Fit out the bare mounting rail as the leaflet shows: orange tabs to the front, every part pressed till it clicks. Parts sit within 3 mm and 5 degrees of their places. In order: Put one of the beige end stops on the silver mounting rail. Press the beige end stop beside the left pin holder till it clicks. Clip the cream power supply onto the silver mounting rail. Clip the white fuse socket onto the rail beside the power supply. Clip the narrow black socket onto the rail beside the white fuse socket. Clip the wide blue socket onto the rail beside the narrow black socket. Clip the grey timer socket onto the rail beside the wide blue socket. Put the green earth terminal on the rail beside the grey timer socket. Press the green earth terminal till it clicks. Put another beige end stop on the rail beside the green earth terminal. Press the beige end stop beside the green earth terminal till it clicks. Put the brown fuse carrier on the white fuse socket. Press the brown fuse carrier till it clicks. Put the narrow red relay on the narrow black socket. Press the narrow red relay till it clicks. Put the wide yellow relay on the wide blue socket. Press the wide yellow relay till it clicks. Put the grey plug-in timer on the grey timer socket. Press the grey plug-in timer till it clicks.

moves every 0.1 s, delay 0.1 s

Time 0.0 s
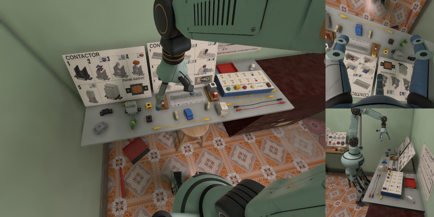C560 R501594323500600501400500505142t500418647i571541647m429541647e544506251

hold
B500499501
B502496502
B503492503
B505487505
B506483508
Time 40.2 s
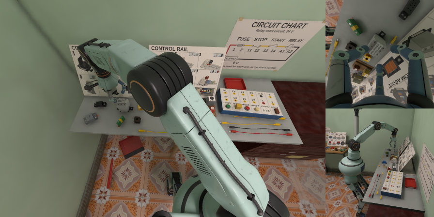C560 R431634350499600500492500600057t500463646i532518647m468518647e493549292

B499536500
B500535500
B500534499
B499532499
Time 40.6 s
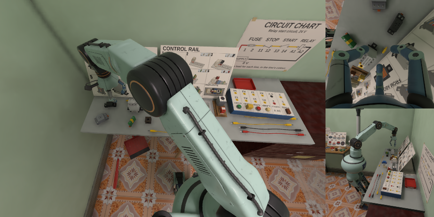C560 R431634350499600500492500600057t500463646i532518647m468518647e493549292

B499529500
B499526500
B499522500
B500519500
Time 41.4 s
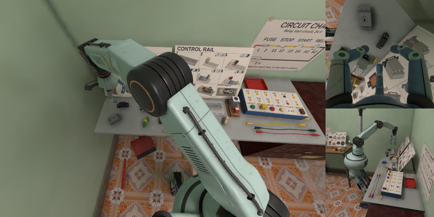C560 R431634350500600500492500600057t500463646i532518647m468518647e494549292

hold
hold
hold
hold
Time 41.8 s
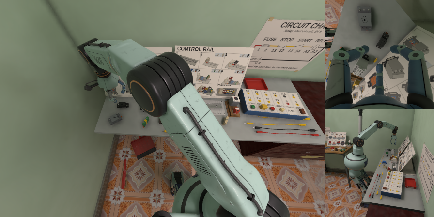C560 R431634350499600500492500600057t500463646i532518647m468518647e493549292

R500503500
R500509500
R501520501
R501530501
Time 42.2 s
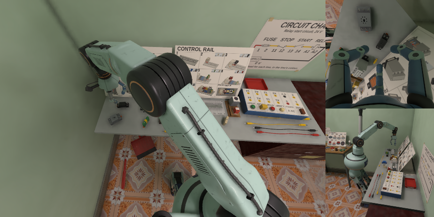C560 R431638350499600500492500600057t500463646i532518647m468518647e493551293

R501536501
R501535500
R501524500500500500500
R500513500
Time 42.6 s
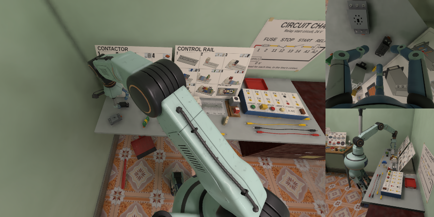C560 R432652350500600500492500600057t500463646i532518647m468518647e491556295

R500505501
hold
R500500500
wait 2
R500503499
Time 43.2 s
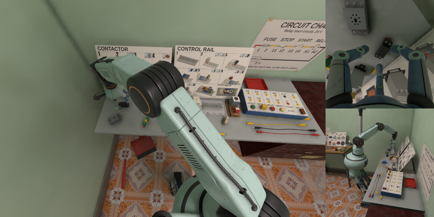C560 R432653350500600500492500600057t500463646i532518647m468518647e491557296

R501507499
R501511499
R501512499
R500511499
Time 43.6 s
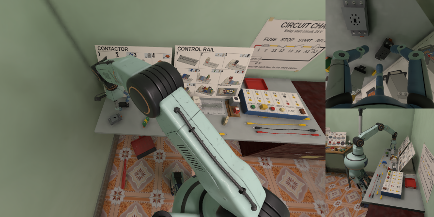C560 R432657350500600500492500600057t500463646i532518647m468518647e490558296

R500509500t500505500i495497500m506497500
R500507500t500501500i498499500m502499500
R500504500t500504500i495497499m506497499
Rt500504500i496498500m505498500
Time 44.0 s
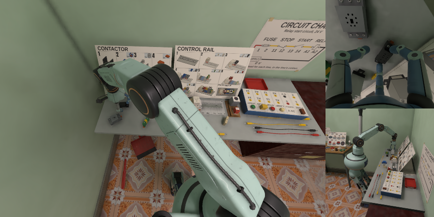C560 R432660350500600500492500600051t500466646i529517646m471516647e490560296

Rm505498500
Rt500504500i497498500m504498500
Rt500504500i501500500m501500500
Rt500499500i499500500m501499500
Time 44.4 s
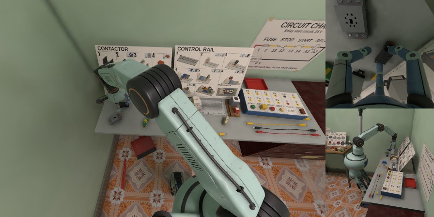C560 R432660350500600500492500600043t500471646i526515647m475514647e490560296

Rt500502499i495498498m506497498
Ri494497498
Rt500503499m506497498
hold
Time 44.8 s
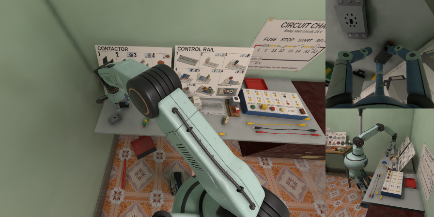C560 R432660350500600500492500600040t500473645i526514646m476513646e490560296

hold
hold
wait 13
R500497500
R501491500
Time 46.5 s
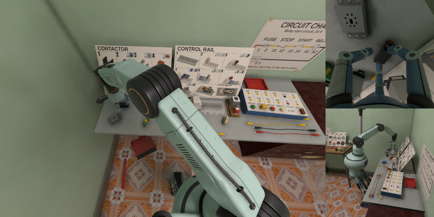C560 R432660350500600500492500600039t500474645i526513646m476512646e490560296

R503479500500499500500
R508467500500497500500
R522459501500493499500
R536458501500489499500
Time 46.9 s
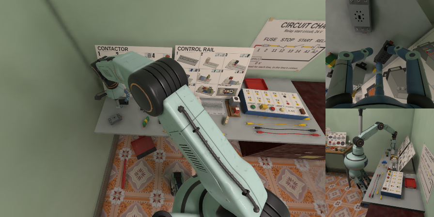C560 R437647350500600501487499599039t500474645i526513646m476512646e495550294

R549464502499485500500
R558472502499482500500
R563484502499480500500
R563494502499480499500
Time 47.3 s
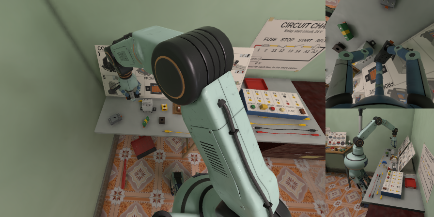C560 R460635351499600500462499593039t500474645i526513646m476512646e510534291

R563499502500480499500
R562500502500480499500
R563500502499480499500
R563500502499480499500
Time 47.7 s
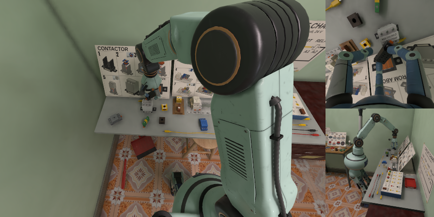C560 R487635352500600500436500577039t500474645i526513646m476512646e524526288

R563500502500480499500
R562500502500480499500
R562499502500480499500
R563500502500480500500
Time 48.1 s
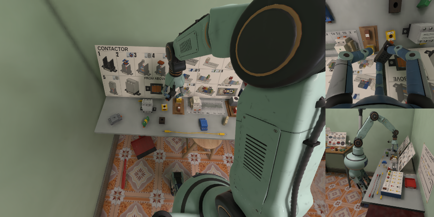C560 R515635353500600500416500554039t500474645i526513646m476512646e536521285

R563500502500480500500
R562500502500480499500
R561503502500480499500
R561510502500480499500
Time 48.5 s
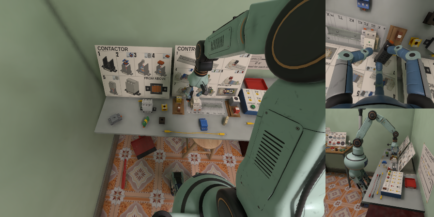C560 R542635354499600500404499527039t500474645i526513646m476512646e546520285

R552523502500483499500
R542533502500487499500
R527538501500491499500
R513537500
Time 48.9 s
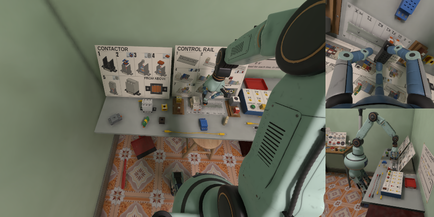C560 R561648355500600500400500507039t500474645i526513646m476512646e553525292

R504526500
R501513500
R500505500
hold
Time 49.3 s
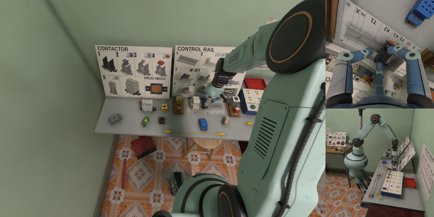C560 R562655355500600500400500506039t500474645i526513646m476512646e554529296

hold
R499500500500499500500
hold
R500500500
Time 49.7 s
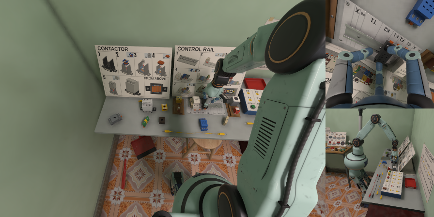C560 R562655355500600500400500505039t500474645i526513646m476512646e554529296

hold
R498501501
R496503502500499500500
R496505502
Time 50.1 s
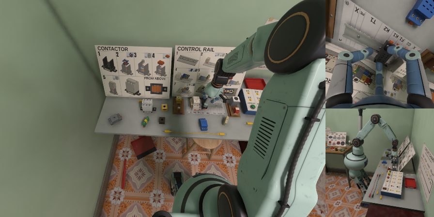C560 R561656355500600500400500505039t500474645i526513646m476512646e554529296

R497505501501499500500
R497504500
R497503499
R498502499
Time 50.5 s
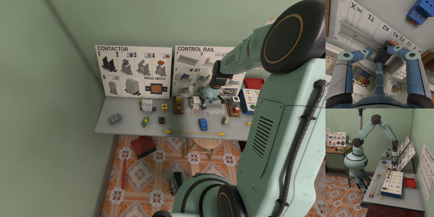C560 R560658355500600501400500504039t500474645i526513646m476512646e553530297

R499502498
R500502499
R500502500
R500504501
